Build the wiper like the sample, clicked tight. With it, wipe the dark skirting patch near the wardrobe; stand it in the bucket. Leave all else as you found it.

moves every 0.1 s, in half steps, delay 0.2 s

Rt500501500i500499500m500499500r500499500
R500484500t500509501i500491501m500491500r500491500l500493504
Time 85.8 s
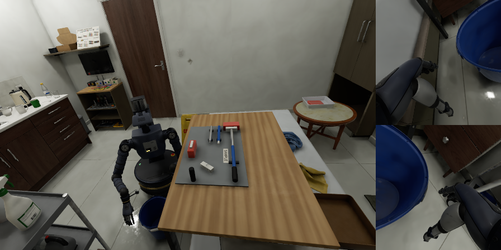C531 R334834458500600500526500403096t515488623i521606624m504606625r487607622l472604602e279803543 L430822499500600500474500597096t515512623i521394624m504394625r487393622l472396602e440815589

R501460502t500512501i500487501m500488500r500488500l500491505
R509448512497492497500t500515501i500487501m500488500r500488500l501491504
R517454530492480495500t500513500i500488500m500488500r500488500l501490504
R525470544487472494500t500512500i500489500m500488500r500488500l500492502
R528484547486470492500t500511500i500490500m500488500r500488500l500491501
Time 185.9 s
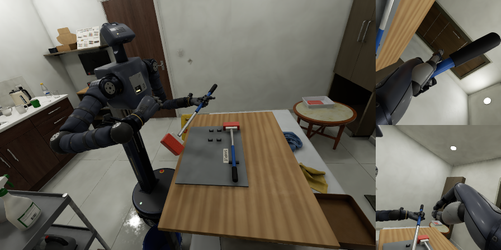C531 R451580420529545584546416529000t515539625i517552626m506544574r490541566l478539559e355596394 L520607509562428469433431526000t565403578i522461562m505460554r488461551l471454565e424645586

R489570506519528495500m500500497r500500497l501500497e472610585 L545550545469500526500l500500498
R498566522516528496500t502513495i503486494m500500497r500500497e480602595 L545550545467500527500
R505562532514528497500t501503499i501496499m500500497r500500497l501500497e488592600 L545548545469500524500l500500498
R509550531510524498500t501502499i499497499m500500497r500500497e495572591 L535540538473500520500
R506536523508518499500t500502499i497497499m500500497r500500497l500500498e496548565 L527530528481498518500l500500498
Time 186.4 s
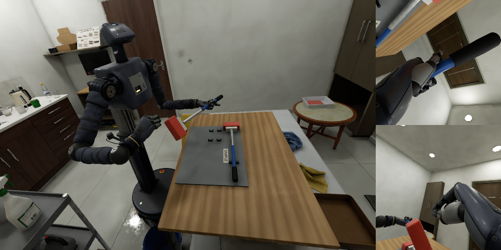C531 R450597422552529580546411502000t515541624i521550625m506544571r490540562l479539556e348624417 L532621521577437488448428546000t565403578i522461561m505460554r488461550l471455564e423645586

R503520514m500500497r500501498l500501499e495522534 L516516515487500511500
Ri500497499m500500499 Ll500500498
R500502500500500500500r499501500 L499500498497500503500
L497500499
Rr500500501 Ll500500498
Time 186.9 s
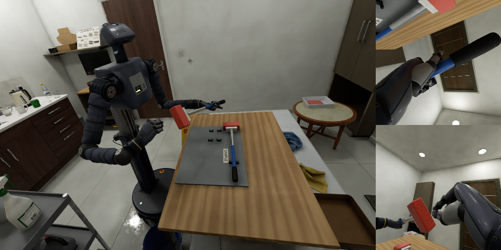C531 R451603425559526577545411495000t515539624i518550625m506544567r490541560l479540554e348630426 L536625525581442494453429553000t565403578i522461561m505460553r488461550l471455563e424645587

Rt500504498
hold
hold
R502518523498498501500t501503499m500500501 Ll500500498
R505536547
R510548567500496500500
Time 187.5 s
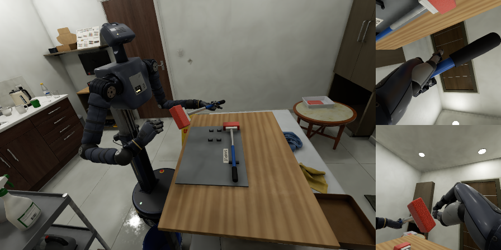C531 R451603426559526577545411495000t514539624i518550625m506544567r490541560l479540555e348631427 L536625525581442494453429553000t565403578i522461561m505460553r488461550l471456563e424645588

R514546578498496501500i501498499e499516537
R523528579498496501500e502514529
R527504573i500499499e507512519
R525468555500500500500
R523438532
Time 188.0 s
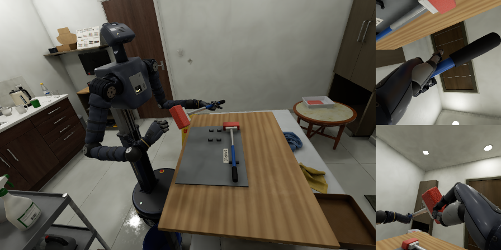C531 R455613445556527578546411498000t514538624i518548625m506544568r490541560l479540555e348635436 L536625525581442494453429553000t565403578i522461561m505460553r488461550l471456563e423645587

R538424505
R560428482
R576460457i500501500e579490443
R579498443t500504498e579494460
R563540440e563504487
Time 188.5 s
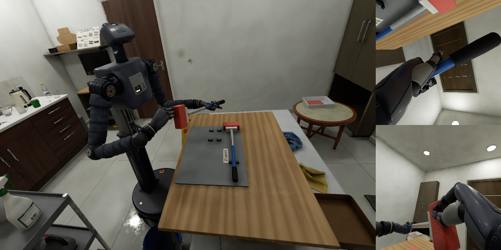C531 R466597448556527579546411498000t515537624i518548625m506544568r490541560l479540555e361633425 L536625525581442494453429553000t565403578i522461561m505460553r488461550l471456563e424645587

R536572448e540510511
R498590471t500503499i500501500e503516526 Ll500500498
R464590496e469518537
R436570524i500502500e439514544
R422538544e421506546 L500498500495500504500
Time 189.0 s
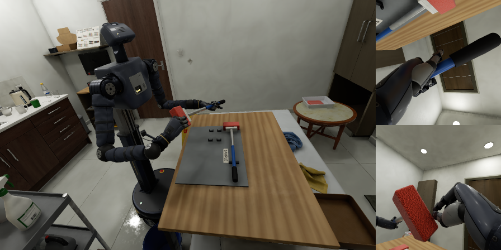C531 R476613436556527579546411497000t514537623i518548625m506544568r490541560l479540555e367636428 L536626525581442493453429552000t565403578i522461561m505460553r488461550l471456563e424645588

R423494558e416498539
R437456562e428490524
R467424550e459486498
R503408531e498486471 L500498500498498501500
R539412503e540488447
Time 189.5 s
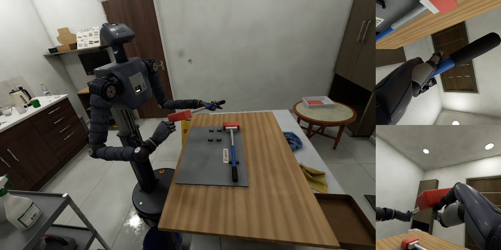C531 R458614449556527578546411497000t514537623i518548625m506544568r490541560l479540555e349635435 L536625525581442494454429554000t565403578i522461561m505460553r488461550l471456563e424645588

R566432476i500502500e571490438
R579470454e584494450 L501502497501500502500
R578508441t502513495i502492496l500500501e581500472
R558548442t504534483i506472482e561506497 L501498502498502501500
R529578453t509550464i510457459m500500499r500501499l500500499e533512515 L499498503
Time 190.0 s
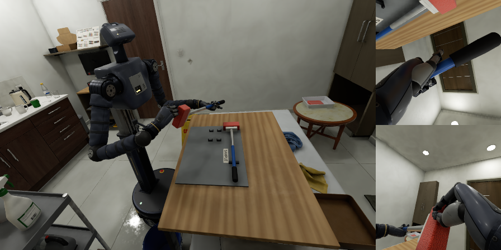C531 R472598444556527579546411498000t515537623i518548625m506544568r490541560l479540555e366633423 L536626525581442494453429552000t565403578i522462561m505460553r488461550l471456563e424645587

R490592478t512552458i511454451m500500497r500501498l500501498e494518530
R456588501t514537468i509469465r500501497e461518540 Ll500500498
R431562528t511527479i501492494m500500499l500501498e433512544
R420528549t510523483i501495498m500500499r499501497l500501498e419504545
R427484561t503476513i494533520m500496509r500498508l501498507e419496534
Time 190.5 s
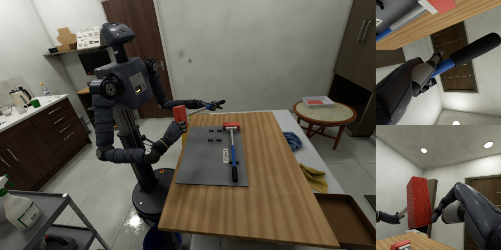C531 R472618437556527578546411497000t511563610i524518604m506548566r490542558l478541553e363637431 L536625525581442494453429552000t565403578i522461561m505460553r488461550l471456563e424645587

R444446563t503474512i496531517e434488518 Lr499498496
R478418549t502476510e469486490 Ll500500497
R512406527t504482505i500517507e510486464
R547414495t504490502i501509504m500500498r500500499l500500499e551488443
R572438471t505500500i501500500r500500498l500500498e578488439
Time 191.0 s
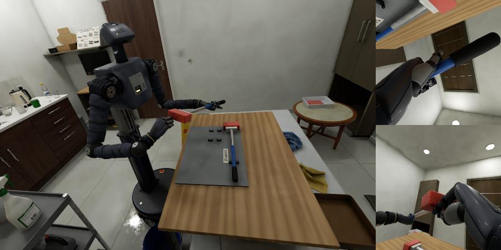C531 R458610450556527578546411497000t509547620i519542622m506544574r490540565l479539559e349635434 L536625526581442494454429554000t564403578i522461561m505460553r488461550l471457563e424645588

R581478449t503507498i501492497m500500497r500500498l500500498e586494455
R574518441t502508497i500492496m500499498r500500498l500500498e577502478
R550558445t502508497i500492496e552510502
R519584459t502509498i499491496e522516520
R481592484t502509497i499490495m500500499e485518533
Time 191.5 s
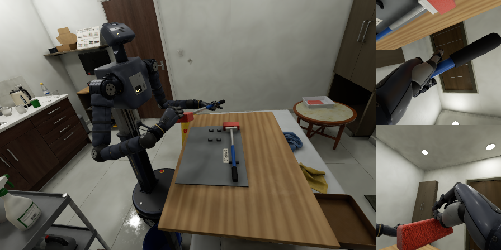C531 R477601441556527579546411498000t514540622i521548624m506544571r490540563l479539557e370634423 L536626525581442494453429552000t565403578i522462561m505461553r488461549l471457562e423645587

R450584508t502510497i498489495r500501499l500500499
R428552535t501496502i495504501m500500504r500500503l500500503
R418518554t501497502i495507502 L498498501495500504500
R429474561
R451438559t501501501e440484510
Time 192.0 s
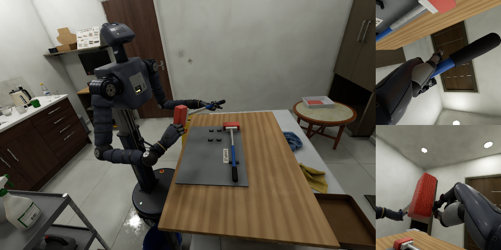C531 R467620441556527578546411497000t513540623i519550625m506543573r491540564l478539558e357637434 L536625525581442493453429553000t564403578i522462561m505461553r488462549l471457562e424645588

R487414541t501502500i500501500e476482477
R521408518t501503500e519484453 L502502499500498500500
R555422488t500503500i499500500
R575448466t503521491i503477489m500500498r500500499l501500499
R579488447t507541474i509457470m500500497r500500497l501500497
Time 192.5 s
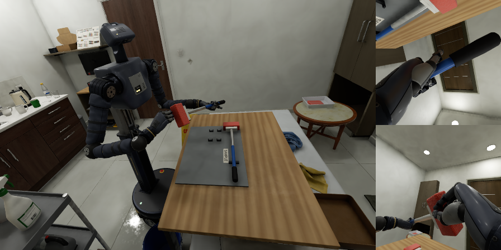C531 R462601452556527578546411498000t514540624i517554626m506544574r490540566l478539560e355633427 L536625525581442494453429553000t565403578i522462561m505461553r488461549l471457562e423645587

R571528439t511551456i513449450m500500497
R543566448t512549458i513450451m501500497r500500497l500500497e544508505 L498498501
R510588464t515541464i512455455m501500497r500500497l500500498e511512519
R472590487t513528477i506478479m500500498l500500498e474516533
R443578513t512526480i501493495m500500498r499500497l501501498e447516541
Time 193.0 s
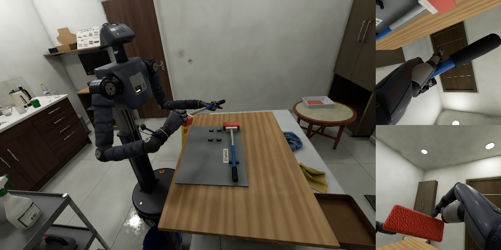C531 R479607439556527579546411498000t510562612i523522607m506547569r491540562l479539556e370635425 L536626525581441494453429552000t565403579i522462561m505461553r488462549l471457562e423645587

R424544541i502491492l501501498e422510544
R419506558t509520485i503491491m500500498r500501497l500501498e415500542
R434464563t507513491i503494495m500501498r500501497l500500498e426490525
R459432556t505507495i502500500l500500498e451484505 L500500500499498503500
R496412536t503500500i501505505m500500497r500501497l500501498e491486476 Ll500500497
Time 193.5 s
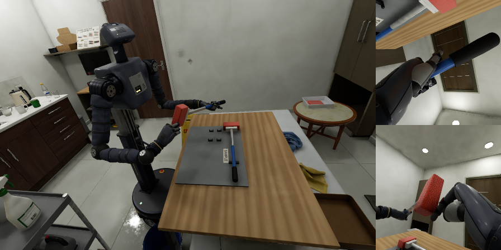C531 R462619446556527578546411497000t512565611i523522608m506552569r490541558l479541553e352636435 L536625525581442494454430554000t564403578i522461561m505461553r488462549l471457562e424645588

R525410514t502494504i500510508m500500497l500501498e524486455
R524442502t501488506i499515510r500501498l500501498
R511480500t501483508i499520512r499501498l500501498 L500500500500500500500
Rt501480508i500523511m500498499r499502500l500501499 L498498501
Rm500496501r499501502l500500502
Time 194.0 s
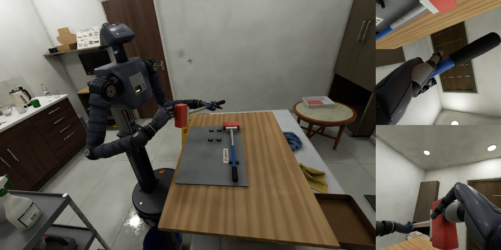C531 R463600452556527578546411498000t510559614i519530615m506552567r490542554l478542550e353633428 L537626525581442494453429553000t564403578i522462561m505461553r488462549l471458562e423645587

Rt502491503m500495501r500500504l501499504
Rm501495501r500499504l501498504
R501500497i500501501r500499503
Rt503521490i504478489m500497500r500499503l501499502
R500500500t507540474i508459468r500500501
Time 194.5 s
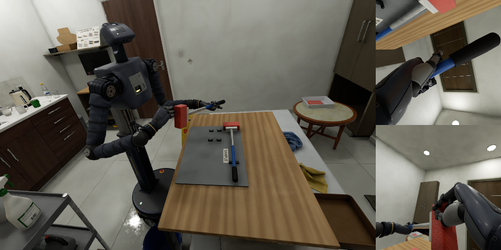C531 R463600453556527578546411498000t511541621i521551625m506546568r490542558l478541553e353633428 L536625525581442494453429553000t564403578i522462561m505461553r488462549l471458562e423645587

Rt510544466i514457459m500500497r500501498l500501498
R500500500t509527481i509479480m500500497l500501498
Rt505511493i502507507m500501498r500501497l500501498
Rt504503499i500513513m500501498r500501498l500501498
R507496495t503497502i498514512r500501498
